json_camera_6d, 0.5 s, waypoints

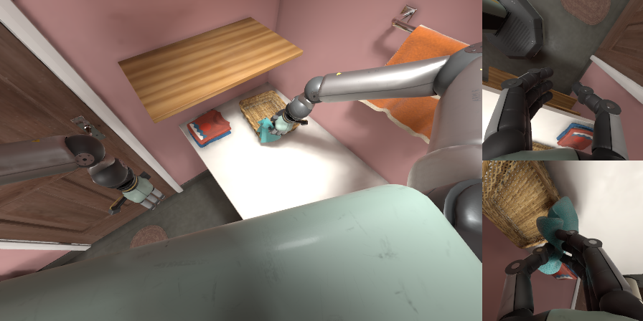R 158 -152 801, -18 12 98, -2 99 -13, 10, tips 0 -22 144, 23 -2 145, 0 5 147, -23 -1 145. L -339 139 646, 0 47 88, -84 -48 26, 30, tips 0 24 145, 23 -23 146, 0 -23 147, -23 -23 147. Base. Camera 800, 0 -48 -88
{"right": {"position": [0.158, -0.152, 0.801], "rotation": [0.984, 0.043, 0.174, -0.020, 0.991, -0.129], "gripper": 0.010, "thumb": [0.000, -0.022, 0.144], "index": [0.023, -0.002, 0.145], "middle": [0.000, 0.005, 0.147], "ring": [-0.023, -0.001, 0.145]}, "left": {"position": [-0.339, 0.139, 0.646], "rotation": [-0.547, 0.739, -0.393, -0.837, -0.483, 0.258], "gripper": 0.030, "thumb": [0.000, 0.024, 0.145], "index": [0.023, -0.023, 0.146], "middle": [0.000, -0.023, 0.147], "ring": [-0.023, -0.023, 0.147]}, "base": [0.000, 0.000, 0.000]}

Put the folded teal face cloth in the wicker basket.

{"right": {"position": [0.173, -0.321, 0.913], "rotation": [0.904, -0.369, 0.217, 0.284, 0.897, 0.339], "gripper": 0.000, "thumb": [0.000, -0.012, 0.141], "index": [0.023, -0.005, 0.144], "middle": [0.000, -0.002, 0.144], "ring": [-0.023, -0.003, 0.144]}, "left": {"position": [-0.339, 0.139, 0.646], "rotation": [-0.547, 0.739, -0.393, -0.837, -0.482, 0.258], "gripper": 0.030, "thumb": [0.000, 0.024, 0.145], "index": [0.023, -0.023, 0.146], "middle": [0.000, -0.023, 0.147], "ring": [-0.023, -0.023, 0.147]}, "base": [0.000, 0.000, 0.000]}
